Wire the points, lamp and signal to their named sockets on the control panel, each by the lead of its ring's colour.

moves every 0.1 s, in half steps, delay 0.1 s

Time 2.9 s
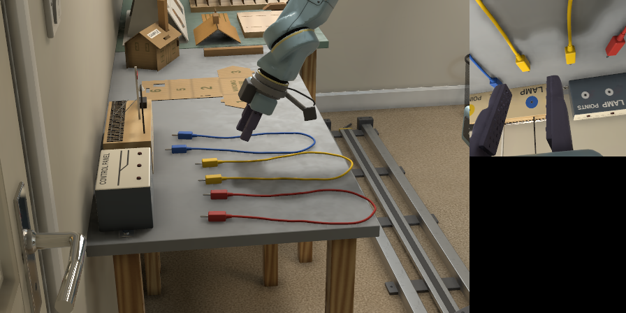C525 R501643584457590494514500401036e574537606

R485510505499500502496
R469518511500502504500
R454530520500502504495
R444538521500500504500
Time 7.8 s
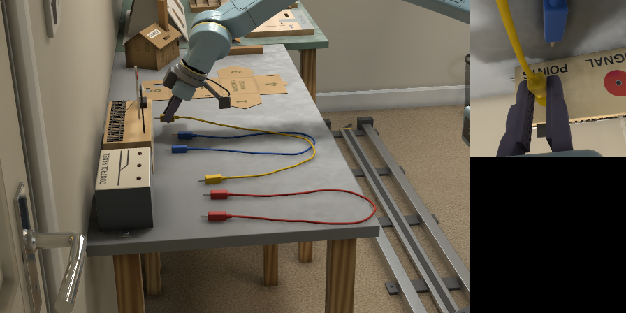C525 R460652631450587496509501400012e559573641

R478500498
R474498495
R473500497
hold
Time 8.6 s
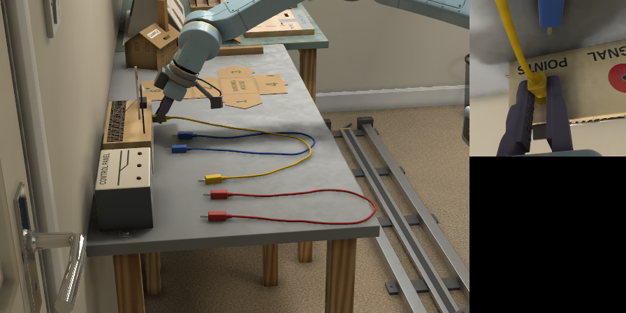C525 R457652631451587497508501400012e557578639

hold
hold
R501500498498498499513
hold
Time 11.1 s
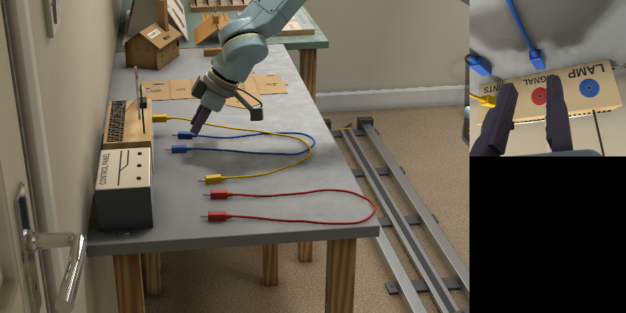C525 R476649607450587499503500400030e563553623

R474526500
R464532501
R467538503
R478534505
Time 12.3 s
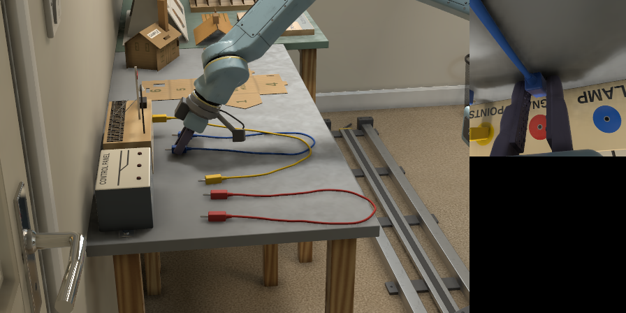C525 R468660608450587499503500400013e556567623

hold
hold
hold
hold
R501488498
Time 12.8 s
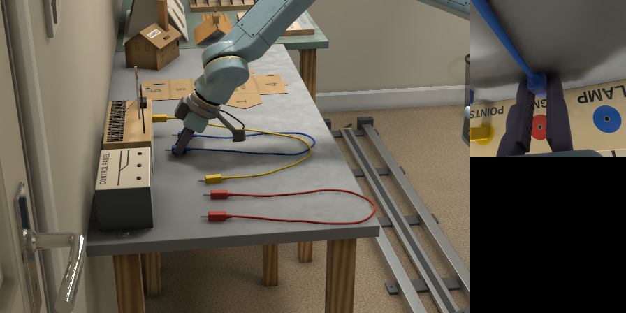C525 R468660608450587499503500400012e556567623

R502474494
R500452486500498500500
R499438476499496502500
R500436462501496503500
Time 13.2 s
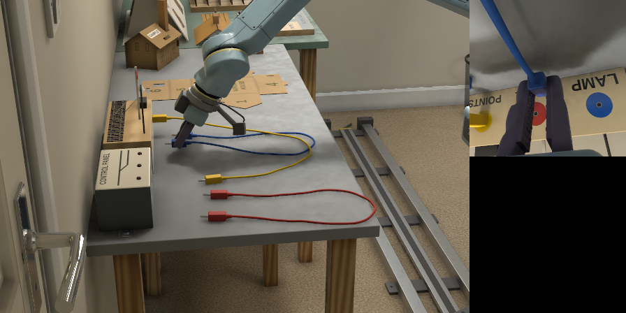C525 R468654606450587498504500400012e558564623

R501446451501494503500
R500468455499494502500
R501484469
R501494484500498500500
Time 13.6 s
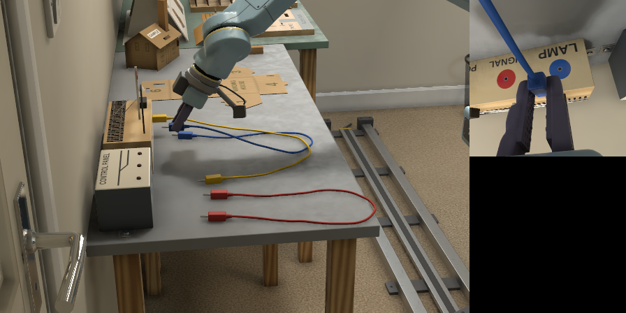C525 R468643597449586496508500400012e560557619

hold
hold
hold
hold
R498514499
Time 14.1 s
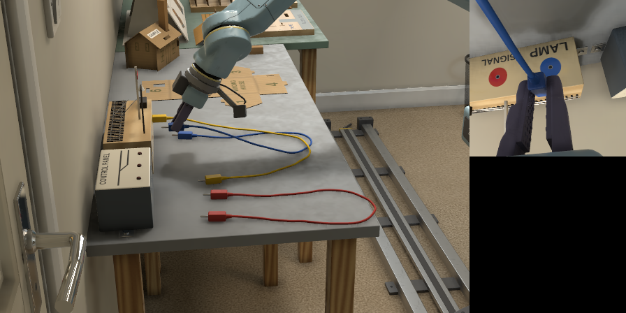C525 R468642595449586496509500400012e561557618

R496528495
R493536493501500503500
R493534493
R493528496e489522498
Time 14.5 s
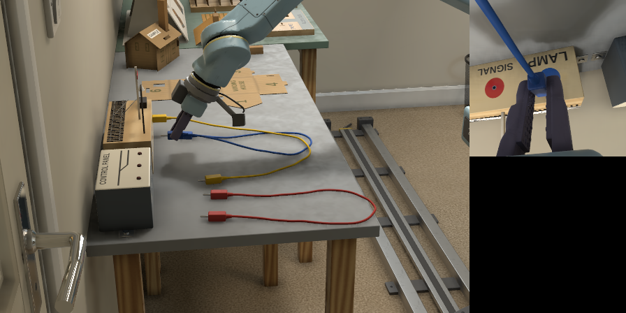C525 R467647594448585496509501400012e559560617

R492516497
R491508499
R488502497
R487500499
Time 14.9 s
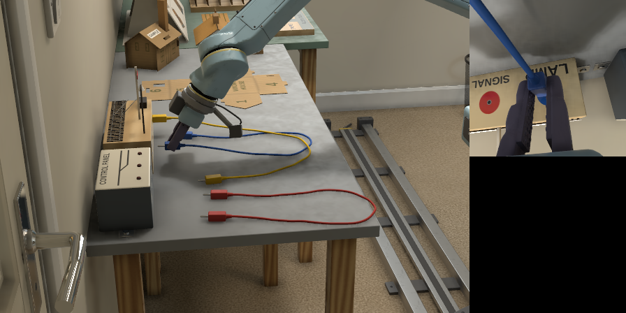C525 R465652594448585496509501400012e557564616

R486500500
R481500500
R479500499
R473498497
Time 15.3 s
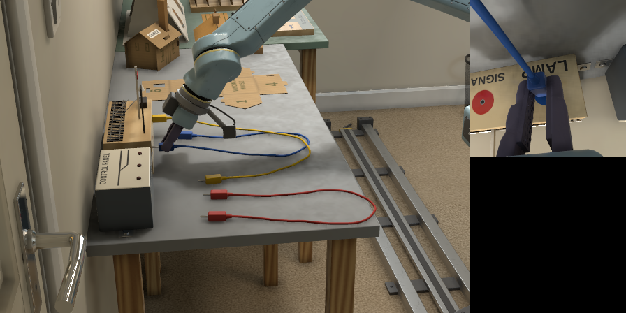C525 R462652593448585496509501400012e555567616

R472498496
R475498498
R485498498
R494498498
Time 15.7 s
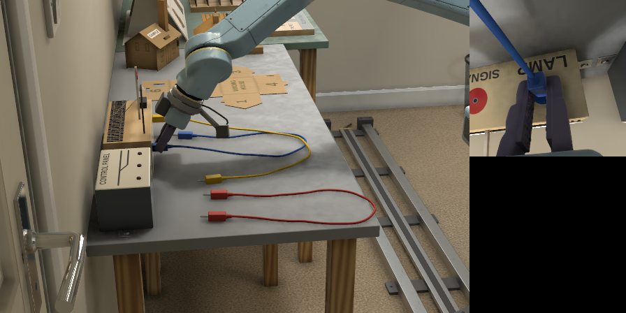C525 R460652593450586496508501400012e554571616

R503498499
hold
hold
R503498499499500502513
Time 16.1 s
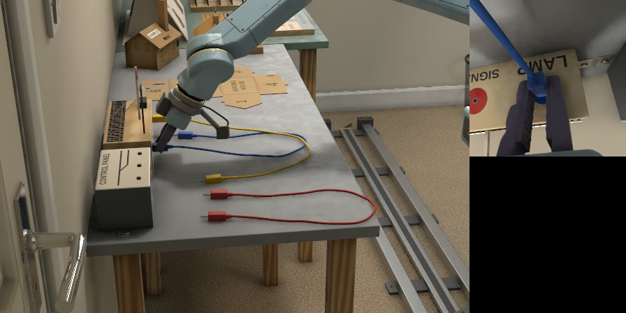C525 R460652593448585496508501400012e554570616

hold
R503498499500500500500
hold
R500500500
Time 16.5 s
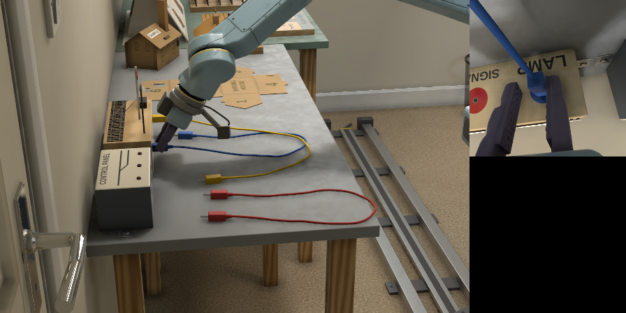C525 R460652593448585496508500400026e555569616

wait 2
R504488498
R510476495
R526462486500498500500
R544460476501496498503
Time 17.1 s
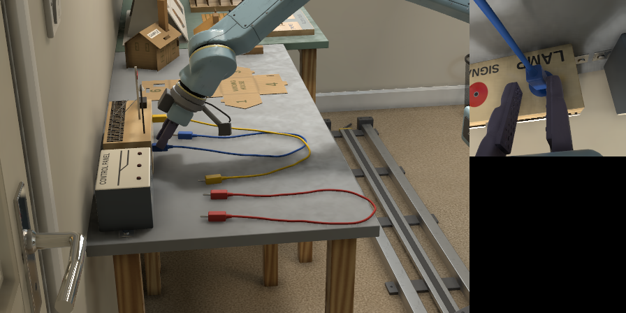C525 R461649593448585496508500400026e556566616

R564472463500492496500
R580494454500488496500
R586506451500488496500
R586508448500488496500e529452469
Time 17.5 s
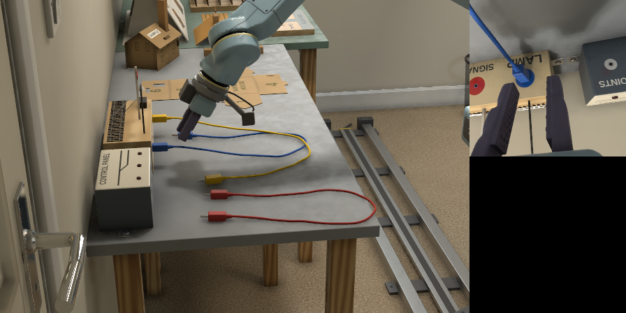C525 R474644585450586493514500401029e562553613

R577516454500490496500
R564524463501492498500
R546522473
R528516482501498498500
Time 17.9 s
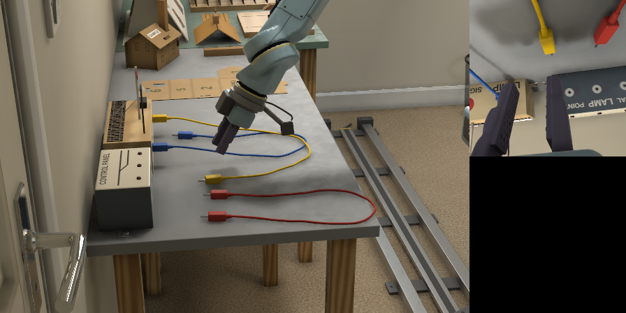C525 R491647575452587490521500402029e568544603

R513508494
hold
hold
hold
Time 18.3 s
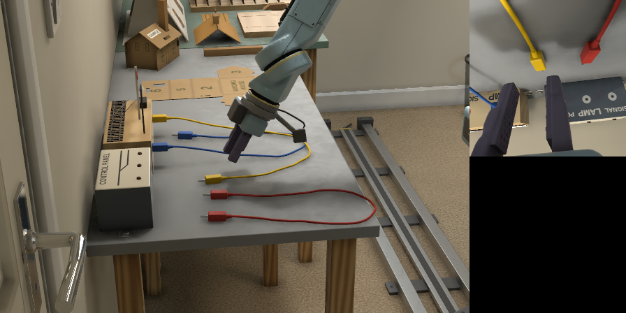C525 R495649573453588490522501403029e569543598

R494506498
R485514498500502500500
R473524494498504499500
R467532493498504499500
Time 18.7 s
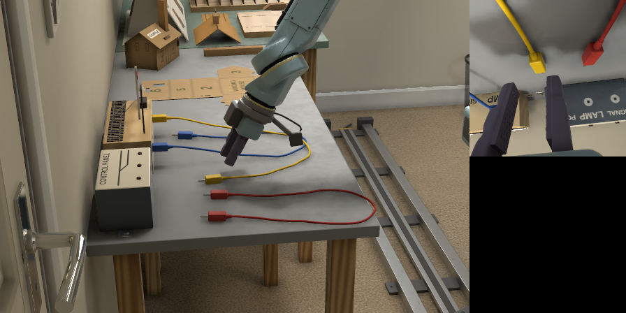C525 R493651573453588490521501402029e568545598

R469536499500504500500
R477532502
R487524501
R494516501
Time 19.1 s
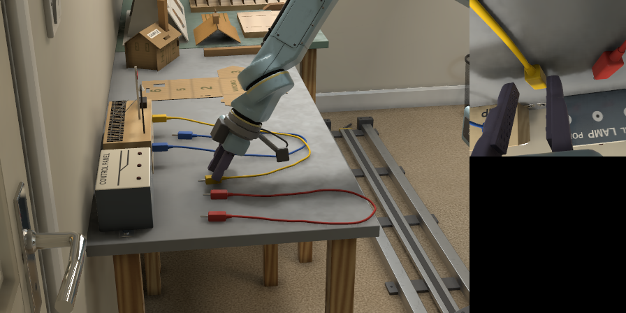C525 R487658572453588491519500402029e562553598

R500508500
hold
hold
R500500500500500500471
hold
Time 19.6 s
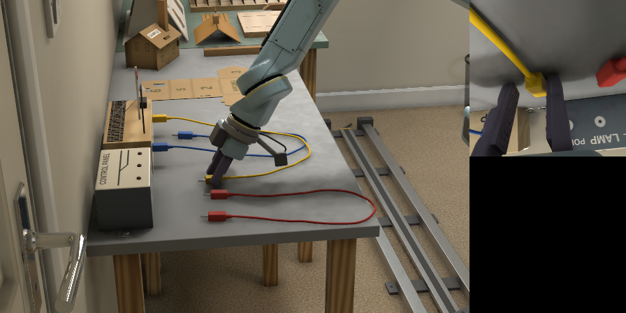C525 R486660572453588491519500402029e561555597

hold
hold
hold
hold
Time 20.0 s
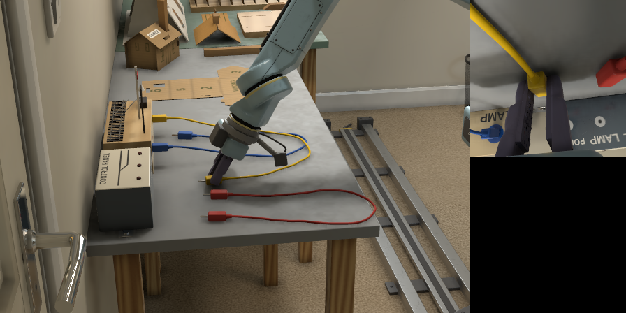C525 R486660572453588491519500402013e561555597

hold
hold
R498486499
R492470497500502500500
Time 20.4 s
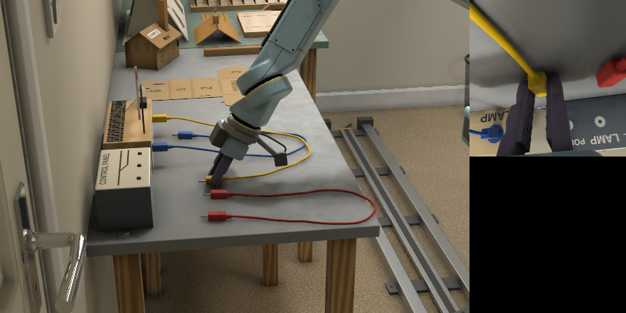C525 R486660572453588491519500402012e561555597

R478448493500504500500
R465436487500508500500
R451438480500510500500
R441450474500512500500
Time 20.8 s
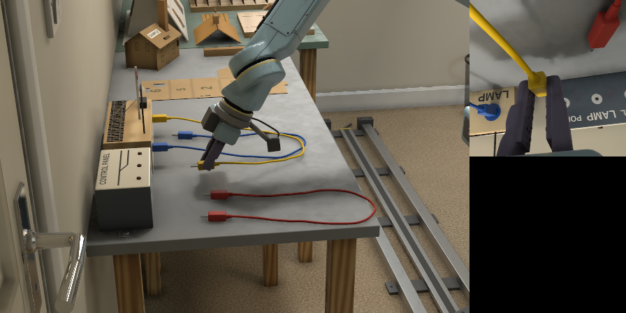C525 R482650571452588493516500401012e562553601

R447472478500510500500
R465486485499506502500
R483494494
hold
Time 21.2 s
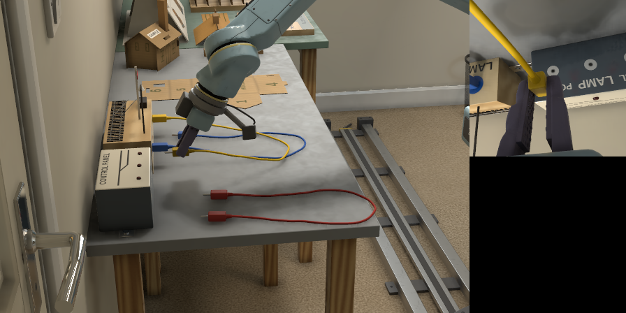C525 R471642567452588496509500400012e560558599

hold
hold
R498514496
R496528495e489522498
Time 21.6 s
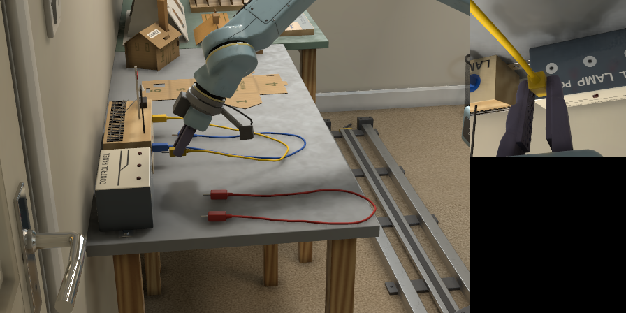C525 R471642566452587496509500400012e560558599

R494538494e486528496
R493538493e487528491
R493528493e489524491
R490518496
